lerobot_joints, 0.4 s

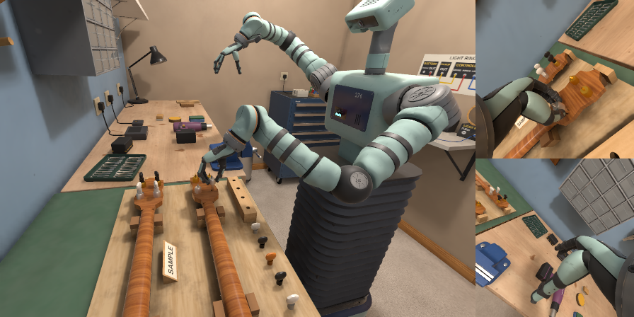R joints 149 93 -123 112 -103 77 -159, 465 -314 358, 0 0 -100, 100 0 0, 81, tips 13 -10 103, 18 89 104, 3 90 105. L joints 55 23 -29 88 57 -109 76, 598 108 93, 0 0 -100, -100 -1 0, 13, tips 13 -29 104, 20 -54 105, 6 -55 105. Torso joints 280. Base. Camera 697 663 423, -26 -87 -42, -96 27 6
{"right_j1.pos": 149.2, "right_j2.pos": 93.3, "right_j3.pos": -123.1, "right_j4.pos": 111.6, "right_j5.pos": -103.2, "right_j6.pos": 77.0, "right_j7.pos": -159.3, "right_grip.pos": 100, "right_thumb_x.pos": 12.6, "right_thumb_y.pos": -10.3, "right_thumb_z.pos": 103.3, "right_index_x.pos": 17.8, "right_index_y.pos": 89.0, "right_index_z.pos": 104.3, "right_middle_x.pos": 3.4, "right_middle_y.pos": 89.6, "right_middle_z.pos": 105.3, "left_j1.pos": 55.2, "left_j2.pos": 23.1, "left_j3.pos": -29.0, "left_j4.pos": 87.8, "left_j5.pos": 56.6, "left_j6.pos": -108.6, "left_j7.pos": 76.0, "left_grip.pos": 16, "left_thumb_x.pos": 13.0, "left_thumb_y.pos": -28.9, "left_thumb_z.pos": 103.6, "left_index_x.pos": 20.3, "left_index_y.pos": -54.1, "left_index_z.pos": 105.1, "left_middle_x.pos": 5.5, "left_middle_y.pos": -55.4, "left_middle_z.pos": 104.6, "t1.pos": 279.6, "forward.pos": 0.0, "left.pos": 0.0, "turn_left.pos": 0.0}

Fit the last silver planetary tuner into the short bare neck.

{"right_j1.pos": 149.3, "right_j2.pos": 93.3, "right_j3.pos": -123.1, "right_j4.pos": 111.7, "right_j5.pos": -103.3, "right_j6.pos": 77.0, "right_j7.pos": -159.3, "right_grip.pos": 100, "right_thumb_x.pos": 12.6, "right_thumb_y.pos": -10.3, "right_thumb_z.pos": 103.3, "right_index_x.pos": 17.8, "right_index_y.pos": 89.0, "right_index_z.pos": 104.3, "right_middle_x.pos": 3.4, "right_middle_y.pos": 89.6, "right_middle_z.pos": 105.3, "left_j1.pos": 53.4, "left_j2.pos": 23.1, "left_j3.pos": -30.3, "left_j4.pos": 86.9, "left_j5.pos": 53.7, "left_j6.pos": -104.6, "left_j7.pos": 74.6, "left_grip.pos": 0, "left_thumb_x.pos": 13.8, "left_thumb_y.pos": -36.7, "left_thumb_z.pos": 101.3, "left_index_x.pos": 19.4, "left_index_y.pos": -49.1, "left_index_z.pos": 103.9, "left_middle_x.pos": 5.5, "left_middle_y.pos": -52.8, "left_middle_z.pos": 103.7, "t1.pos": 279.7, "forward.pos": 0.0, "left.pos": 0.1, "turn_left.pos": 0.0}
